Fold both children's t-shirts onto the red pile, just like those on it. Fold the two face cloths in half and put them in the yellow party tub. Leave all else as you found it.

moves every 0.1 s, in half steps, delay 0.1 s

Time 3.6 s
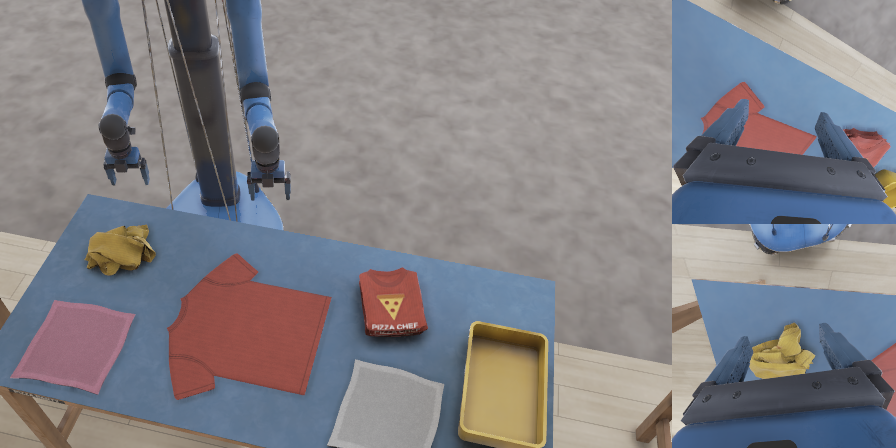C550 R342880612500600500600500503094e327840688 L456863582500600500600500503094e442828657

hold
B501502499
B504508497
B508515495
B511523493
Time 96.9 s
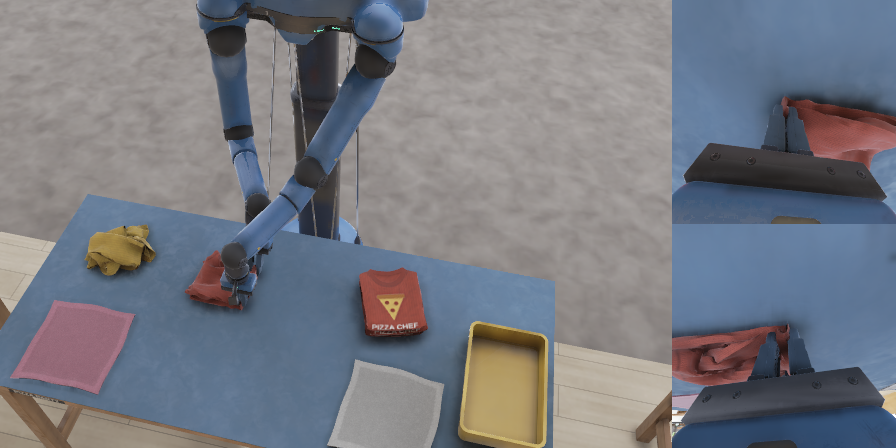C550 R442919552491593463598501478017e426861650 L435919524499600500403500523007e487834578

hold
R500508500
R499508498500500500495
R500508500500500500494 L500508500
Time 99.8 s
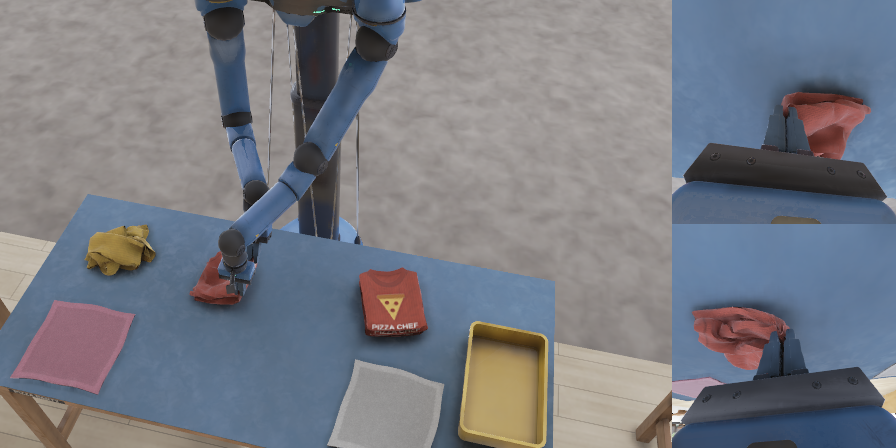C550 R442904552492593464598500478008e426847650 L435904524500600500403500523006e487820579

L500500500
hold
hold
hold
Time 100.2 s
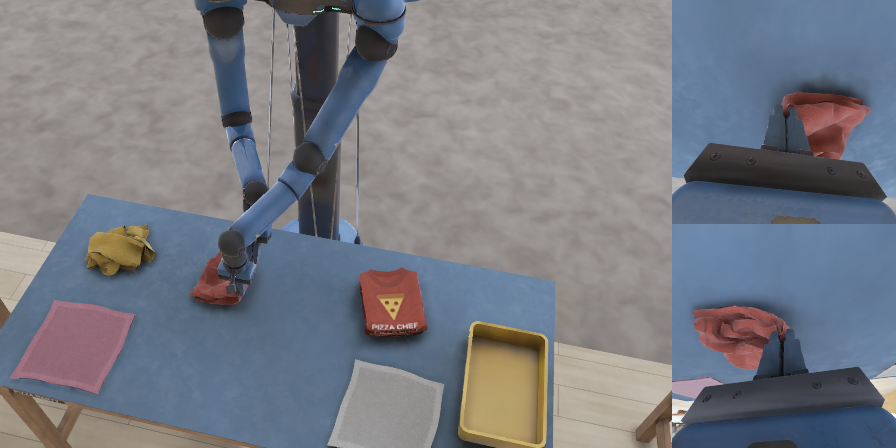C550 R442905552492593464597500478008e426846650 L435905524500600500403500523006e487820578

hold
hold
R497478499498498501500 L499478498497498499500
R494456501 L499456498
R492438502496498502500 L499438498498496501500
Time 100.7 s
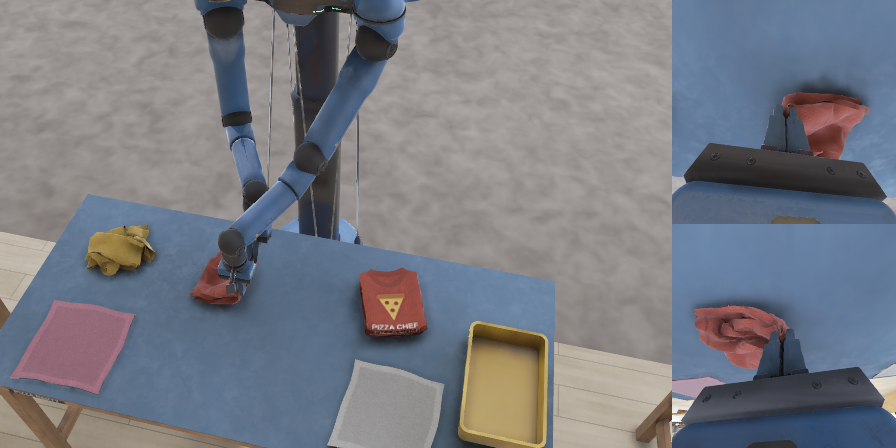C550 R442903552492593463598500478008e426846651 L435903523500600499402500522006e488821579

R491426500494496501500 L499428498496494500500
R491422500492490502500 L502424499494490501500
R491424500490486503500 L504422500490486503500
R493424499487482505500 L512424498487482505500
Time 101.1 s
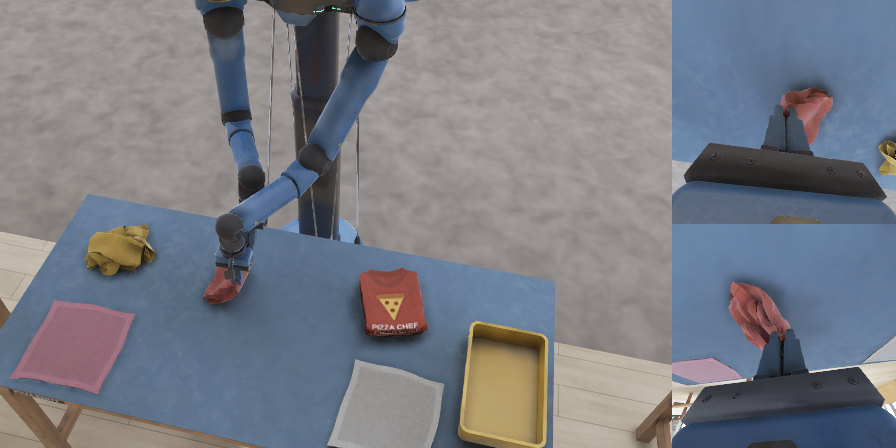C550 R440887552493591459598500483008e425846653 L434887523499600496402500517006e491825583

R493428499486476508500 L520430496485476506500
R496446500486472508500 L526446497487472505500
R497464499487472509500 L525464500488472507500
R496474500490472510500 L526476502489472508500
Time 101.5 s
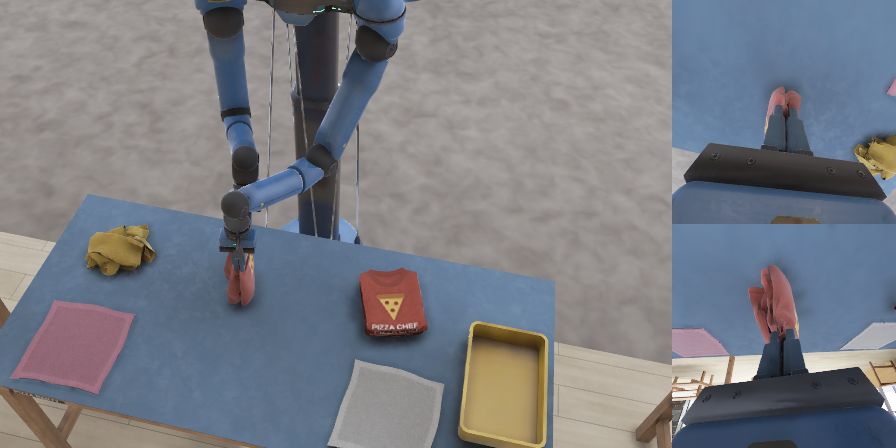C550 R439873552497586449600504500008e424846657 L438872523496599485400496501006e495830588

R496480500491472509500 L526480502491470509500
R497482499490472510500 L527484503491470509500
R498484501490470510500 L529486507491472509500
R498486501491470509500 L528486510491472509500
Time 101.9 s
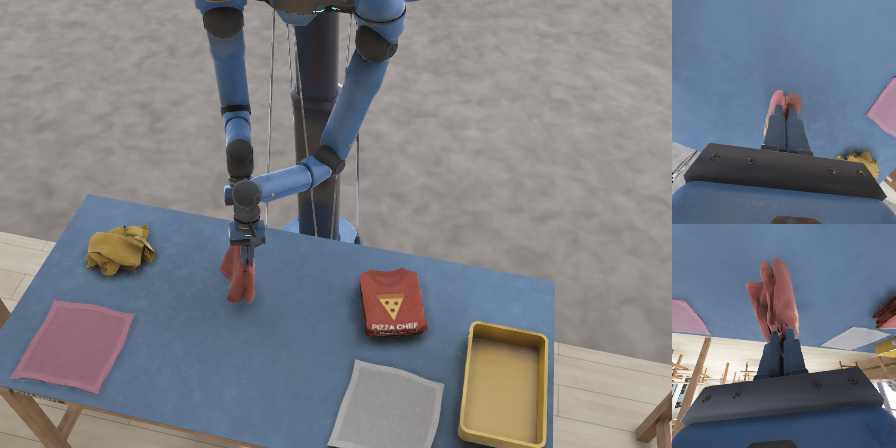C550 R438868552502582442597512521008e424845661 L444868523494597476403489479006e500834593

R500488500491472509500 L528486510490470510500
R500488500492472511500 L529488511491470509500
R501486502493472513500 L528490514492472511500
R503488501493472513500 L531490515493472513500
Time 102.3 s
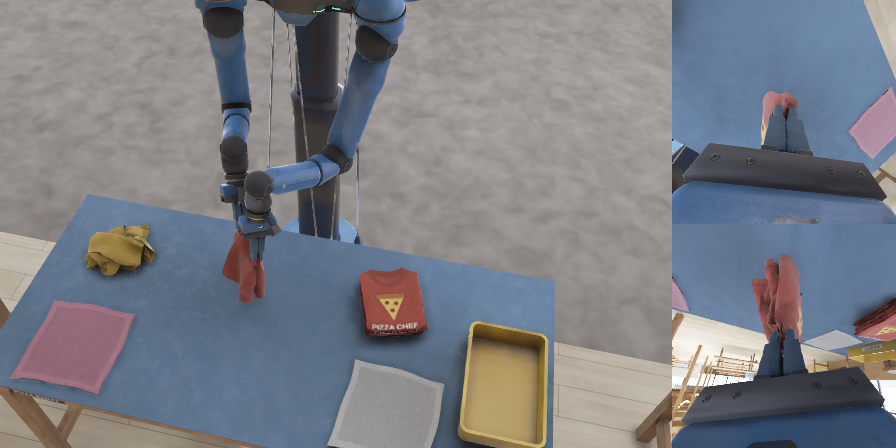C550 R437865552509578438589521540008e425845663 L450865526492594468411479459006e506838598

R504490503493472513500 L532490517496472514500
R506488503494472515500 L532490521496472514500
R506488503494472515500 L531490524494472515500
R506490503494472515500 L531490527493472513500
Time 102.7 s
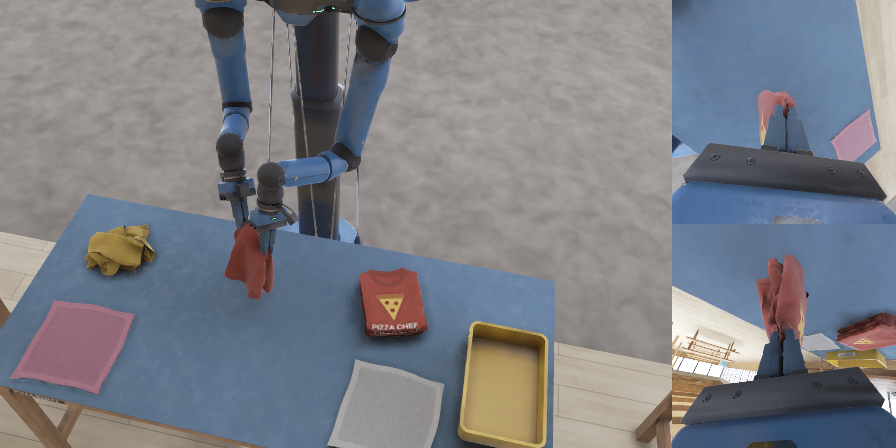C550 R438862552515577437576532557008e425845664 L457862530490592462424468443006e513842605

R507492505496472514500 L529492528495472512500
R507492505496472514500 L526492527496472514500
R509492504494470515500 L524494528494472515500
R509492504497472515500 L524494530497472515500
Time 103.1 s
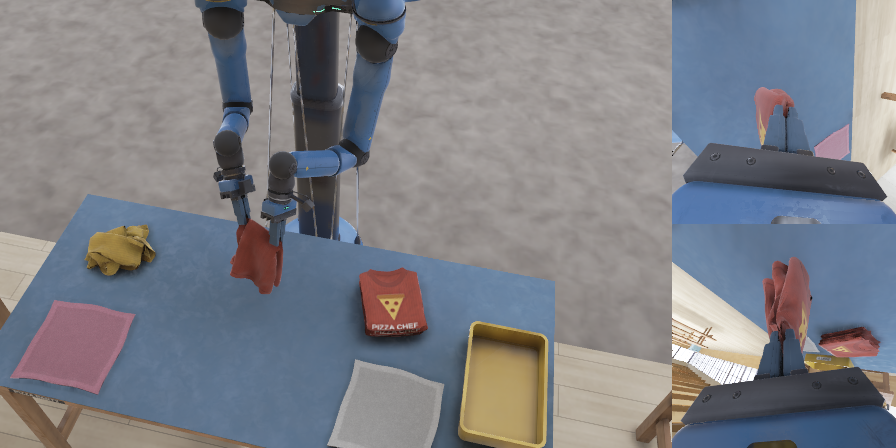C550 R440861553520576438558542570008e426845664 L464860536489589456442459430006e519844613

R507492505500474516500 L522494531500472516500
R509494504500472516500 L519494531500472516500
R509496504500472516500 L520496532500474516500
R509494504500472516500 L518496533500474516500
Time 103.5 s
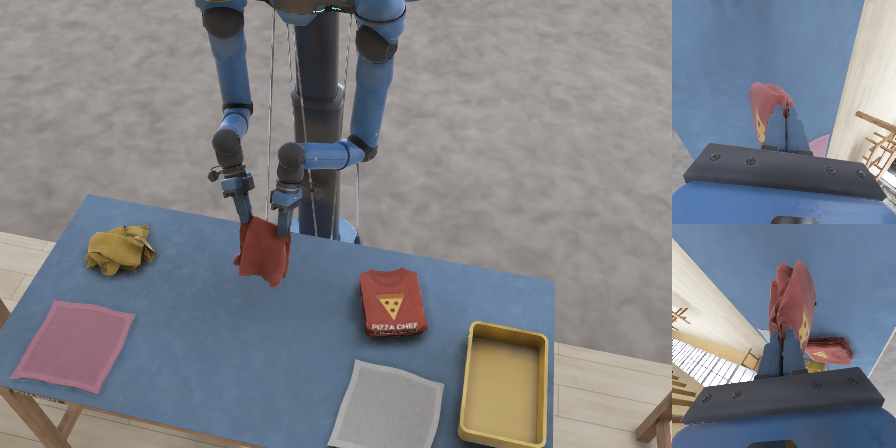C550 R442859554524578442536548580008e426845662 L469859542489587452464451420006e526846620

R510494506500472516500 L517494536500472516500
R508496507500474516500 L518494538500472516500
R510496506500474516500 L518496538500474516500
R510496506500474516500 L513498536500476516500
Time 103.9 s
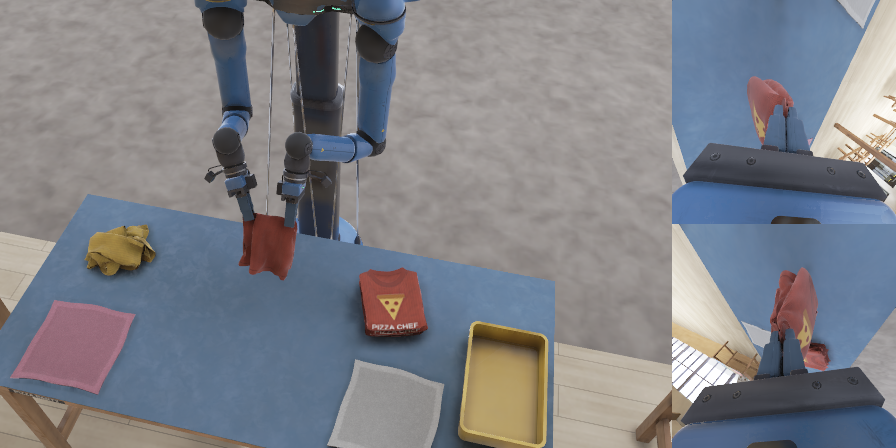C550 R444858555526581447513552585008e426845659 L473858550488585449487448416006e533846626

R510498506500476516500 L511498533500476513500
R506498503500482512500 L510498526501482511500
R504498503499488507500 L506498519499488507500
L503500510500494504500
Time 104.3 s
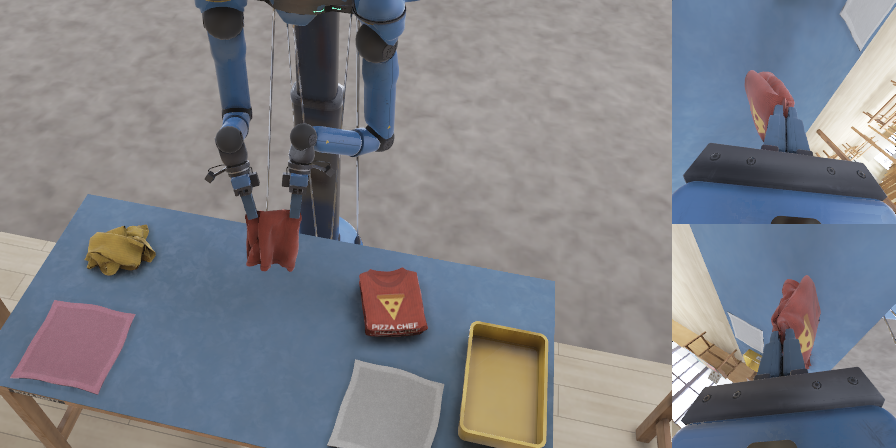C550 R446858556526583451492552585007e426846656 L475857558488584447507448415006e539845631

R500500500501498502500 L499500503501498502500
R500500500
hold
hold
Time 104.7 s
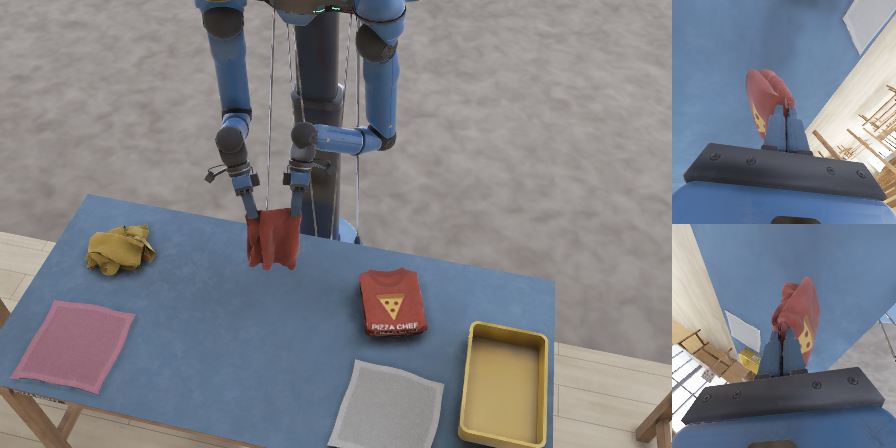C550 R446858557526584452489552585007e426846655 L476858559488584447511448415006e540845631

hold
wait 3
B500503500
B499510500
B497518499
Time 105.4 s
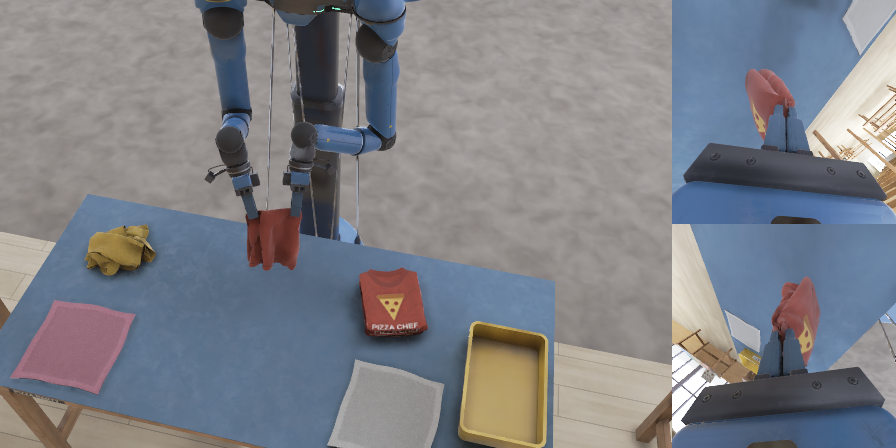C550 R446858557526584452489552585007e426846655 L476858559488584447510448415006e541845631

B496525499
B495531499
B494536499
B494541499
